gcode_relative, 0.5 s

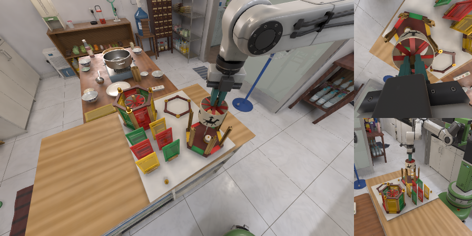R 708 -112 1115, 1 -1 -100, 59 81 0, 13. Base. Camera 508 158 1403, 54 -31 -78, -49 -87 0

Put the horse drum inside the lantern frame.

G91 G1 X-2.1 Y0.3 Z-5.6 A0.0 B0.0 C0.0 S8.1
